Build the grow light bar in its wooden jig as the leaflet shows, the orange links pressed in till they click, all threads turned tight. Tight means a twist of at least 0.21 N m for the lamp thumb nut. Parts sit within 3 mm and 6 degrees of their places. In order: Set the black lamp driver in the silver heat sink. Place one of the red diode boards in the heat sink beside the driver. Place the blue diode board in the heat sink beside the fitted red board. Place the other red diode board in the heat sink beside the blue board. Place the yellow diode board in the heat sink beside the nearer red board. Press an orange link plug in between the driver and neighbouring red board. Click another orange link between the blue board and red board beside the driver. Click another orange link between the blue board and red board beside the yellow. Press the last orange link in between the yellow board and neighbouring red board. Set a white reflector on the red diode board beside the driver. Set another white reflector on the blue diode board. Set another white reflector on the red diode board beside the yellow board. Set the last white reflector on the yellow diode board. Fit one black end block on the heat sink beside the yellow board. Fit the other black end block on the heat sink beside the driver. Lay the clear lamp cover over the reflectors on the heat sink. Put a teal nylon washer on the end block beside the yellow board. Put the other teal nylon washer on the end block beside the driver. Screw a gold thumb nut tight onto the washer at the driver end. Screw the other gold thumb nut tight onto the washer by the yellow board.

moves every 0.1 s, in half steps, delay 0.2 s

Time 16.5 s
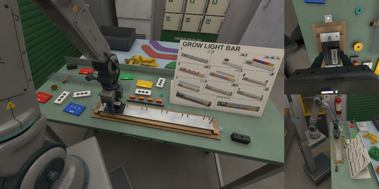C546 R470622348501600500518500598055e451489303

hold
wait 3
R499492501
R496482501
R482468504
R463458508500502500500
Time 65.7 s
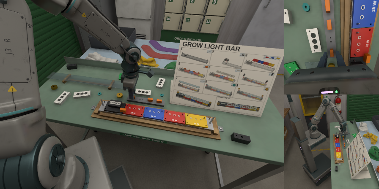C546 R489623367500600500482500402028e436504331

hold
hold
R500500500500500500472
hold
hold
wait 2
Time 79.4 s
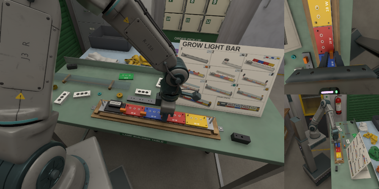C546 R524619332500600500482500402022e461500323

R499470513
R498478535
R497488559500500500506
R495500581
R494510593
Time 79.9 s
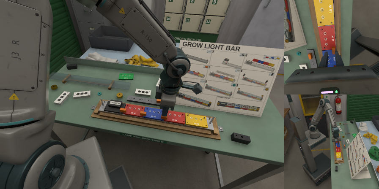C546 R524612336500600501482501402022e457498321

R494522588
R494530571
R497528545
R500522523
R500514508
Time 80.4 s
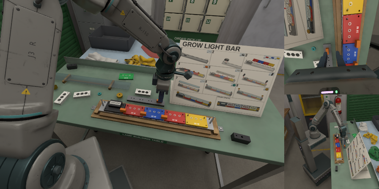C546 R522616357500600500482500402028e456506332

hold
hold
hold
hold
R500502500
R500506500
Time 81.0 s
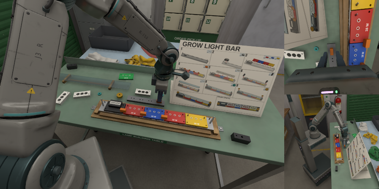C546 R522619360500600500482500402028e456508334

R500514500
R500520500
R500522500
R500520500
R500514500
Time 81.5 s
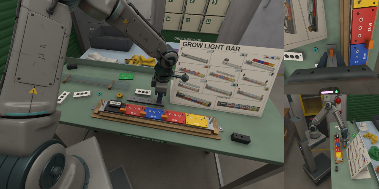C546 R522622361500600500482500402028e457509335

R500508500
hold
hold
R500500500500500500472
hold
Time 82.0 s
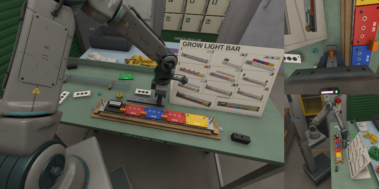C546 R522625361500600501482500402028e458511337

hold
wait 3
R500492500
R500482500
R503464494
R510450484
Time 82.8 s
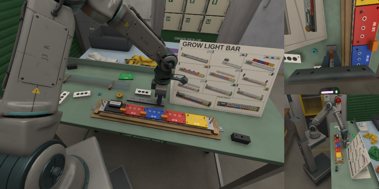C546 R522625361500600500482500402011e458511337

R527446465
R541452445
R557468424
R564482411e540492478
R567494408
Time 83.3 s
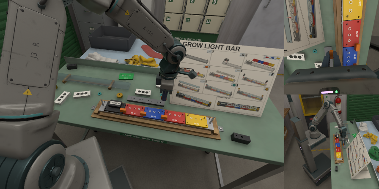C546 R527613354500600501482501402011e459505330

R561502414
R548514432
R534522452
R518524473499500499500
R510518487
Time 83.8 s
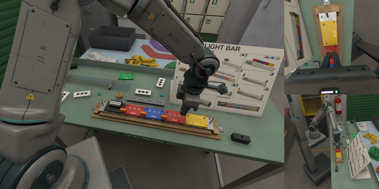C546 R544612332499600501481501402011e471505325

R503512497
R500506500
hold
hold
hold
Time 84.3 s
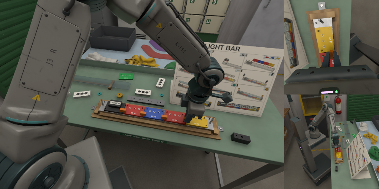C546 R547616328500600500482500402011e475507325

R499502501
R499504501
R499506501
R499510499
R499512499
R500512500
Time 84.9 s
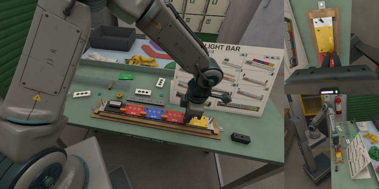C546 R546617328500600500482500402011e475507325

R500510500
R500510500
R500514500
hold
hold
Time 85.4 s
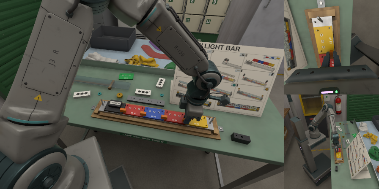C546 R546619328500600500482501402011e476508326

R500500500
hold
hold
hold
hold
hold
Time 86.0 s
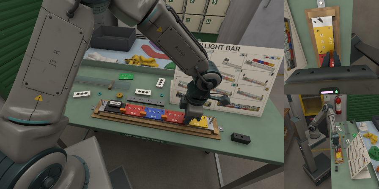C546 R546619328500600500482500402011e476508326

R500500500500500500511
hold
hold
R499500499
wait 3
R499488501
R497476503
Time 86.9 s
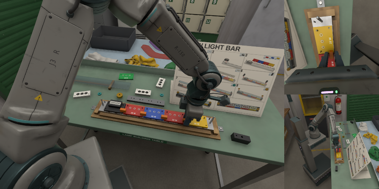C546 R546619328500600500482500402022e476508326

R490468510500494500500
R482468521500488503500
R465476541499480504500
R450486558500470506500
R442494575499462507500
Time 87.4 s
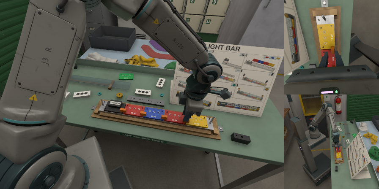C546 R544613330499600500486500401022e472505324

R442498580499458507530
R443500587497454508500
R445500589499452510500
R450500592496450510500
R453500592496450510500
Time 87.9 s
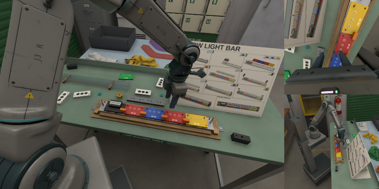C546 R529611349494600497521499402052e464504326

R459500595496450510500
R466500596493448510500
R478500598493446510500
R491502596491444508500
R517508588491448508500
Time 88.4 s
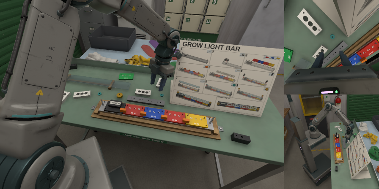C546 R517611374488599488563498423052e463511335

R541516578491452508500
R552532558493462507500
R551542537494474506500
R534538520497486503500
R520528509500494500500
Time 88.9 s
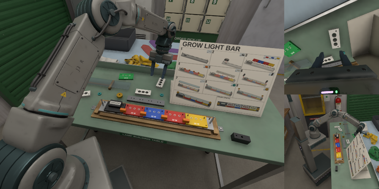C546 R523614396489596474591499459052e473532349

R508514503
R503506500500498500500
hold
hold
hold
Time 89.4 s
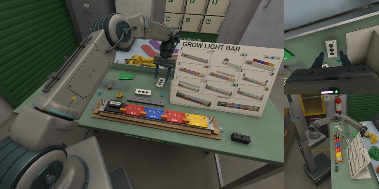C546 R528621399490595472594500465052e478542351

R500502500
R500506500
R501514499
R501520499
R501524499
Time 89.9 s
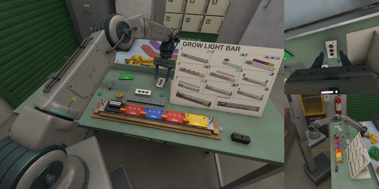C546 R528622399490595472594500466052e478542352

R500524500
R500518500
R500510500
R500504500
hold
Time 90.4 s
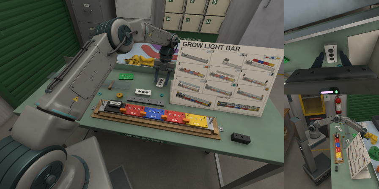C546 R528627399490595471594500466052e479544352

R500500500500500500473
hold
hold
hold
hold
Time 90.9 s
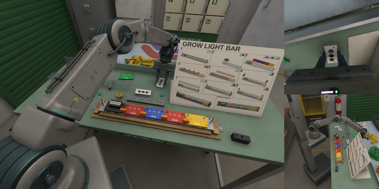C546 R528628399490595471594500466035e479545352

hold
R499488499
R496474499499496501500
R486452491499484501500e476466496
R476436482500472500500
R462436465499454499500
R451454445499438499500
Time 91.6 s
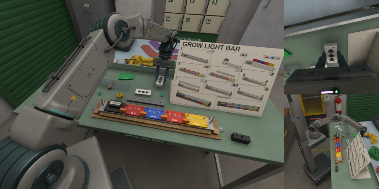C546 R526621397491595470596500473035e477541352

R444474429499426499500
R444488418500422500500
R445496411500420500500
R445500408499420501500
R441500406499420501500
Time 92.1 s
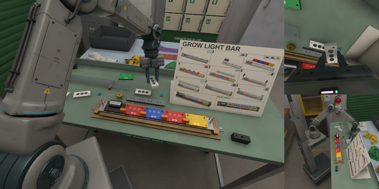C546 R513612380512595472594499535035e460515340

R442500405499420501500
R444500406499422501500
R447502412499428501500
R456506428499442501500
R469510446500458500500
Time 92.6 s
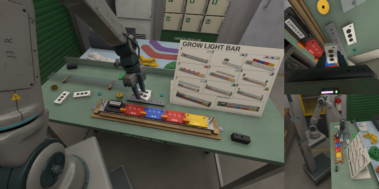C546 R499612355528595487545499589035e449494316

R483514469500476500500
R490514484499488501500
R497510494
R500506500
hold
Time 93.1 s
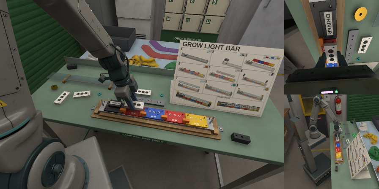C546 R493615345530595495518500598035e447489304

hold
R500500500
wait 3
R501502501
R501506501
R500508500
R500510500
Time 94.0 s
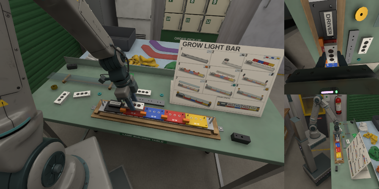C546 R493616345530595495518500598035e447489305

R500512500
R500510500
R500508500
hold
R500502500
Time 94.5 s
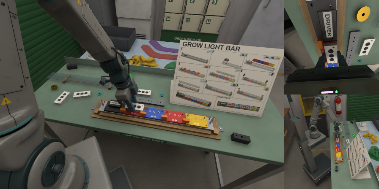C546 R493619345530595495518500598035e448490308

R500502500500500500500
hold
hold
R500502500500500500511
hold
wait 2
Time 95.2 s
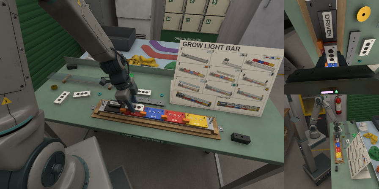C546 R493619345530595495518499598035e447490308

hold
hold
R497490500500502500500
R490478501501504501500
R470458507500514503500
R449444511500526506500
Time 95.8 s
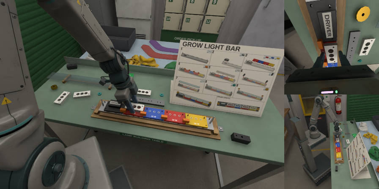C546 R492618345530595495519500598046e447490308

R419448518503538508500
R398462522504550510506
R384480528504556510500
R377492529506560509500
R374498529507562510500
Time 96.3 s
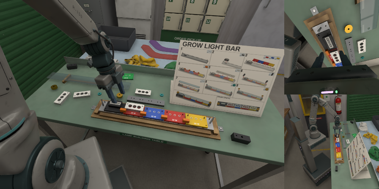C546 R473606349521597489550499587052e443486298

R375500531508562509500
R377502532510562507500
R374504532510562507500
R375508534511562506500
R378516534513562504500
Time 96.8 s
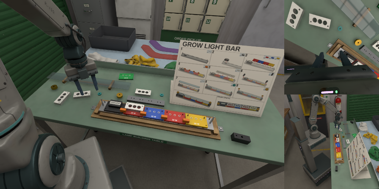C546 R439605357507599489589499546052e436487299

R380532532511560503500
R385548532511558503500
R407556528510548501500
R431556521508536500500
R456544513506524500500
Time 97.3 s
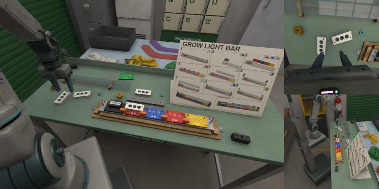C546 R407613365500600497600500493052e424491306

R479528507503512500500
R493512504503504500500
R499504501
R500502500
hold
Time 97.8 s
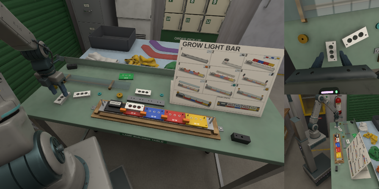C546 R399621367500600500597500478052e415496312

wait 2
R500502500
R501506499
R501514499
R500520497
R500524497
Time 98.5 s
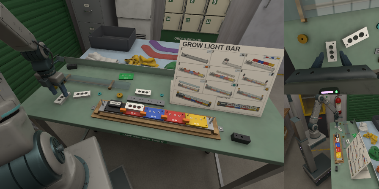C546 R399622367500600501598500478052e415496313

R501524499499500501500
R500518500
R500510500
hold
R500500500
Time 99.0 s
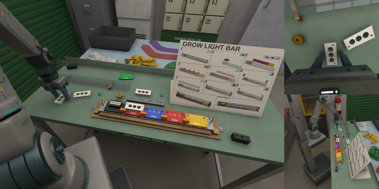C546 R399628367499600500598501478052e414499316

R500500500500500500472
R500500500
hold
hold
hold
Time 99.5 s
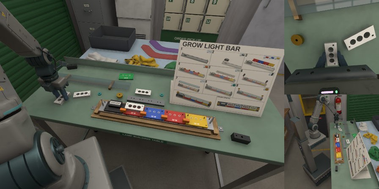C546 R399628367499600500598501478035e414499317

hold
R500490500
R503476500
R516450496500494500500
R531428492500486500500
R561418485500476500500
R589422479500466500500
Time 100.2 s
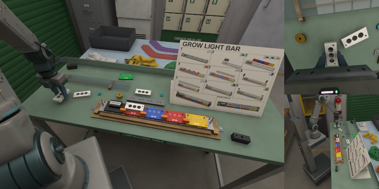C546 R401621366499600500598501481035e416496313

R610442475500456500500
R619466472499452499500
R623486471499450499500
R626496471499450499500
R627498469501450499500
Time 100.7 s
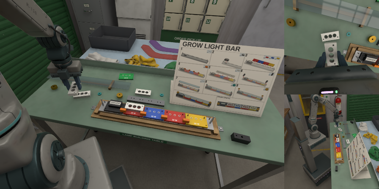C546 R428605360499600500598501517035e433487298

R625500469501450499500
R625500469500448497500
R626500471499448499500
R626500471499450499500
R626500471500450497500
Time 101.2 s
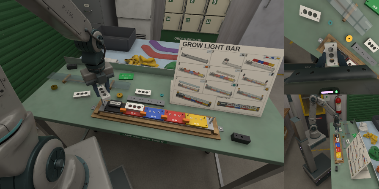C546 R462605353500600500580500560035e443485292

R626502471500448497500
R625502472499448499500
R622510472500450500500
R615520474501454499500
R592532476500462497500
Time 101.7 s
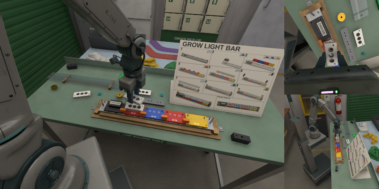C546 R495605345500600500544500590035e451487297

R567542485500472497500
R538538493500484500500
R518526496500492500500e517514523
R504514499
hold
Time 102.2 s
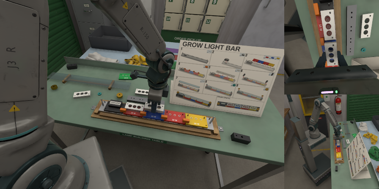C546 R515614341500600500520500598035e464492306

hold
R500500500
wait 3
R499502501
R499506501
R500510500
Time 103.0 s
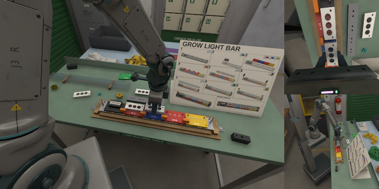C546 R515616341501600500519500598035e465493307

R500512500
R500512500
R500510500
R500508500
hold
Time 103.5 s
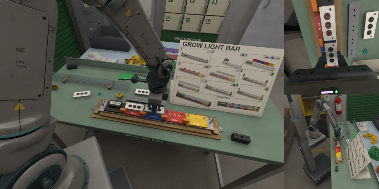C546 R515619341501600500519500598035e466494309

R500502500
hold
hold
R500500500
hold
hold
hold
R500500500500500500511
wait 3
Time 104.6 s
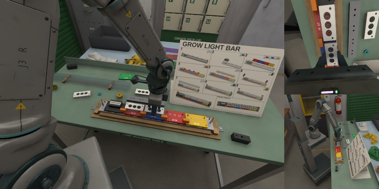C546 R515619341501600500519500598040e466494309

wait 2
R500492500
R500482500
R497472506
R494468514
R489474537500498500500
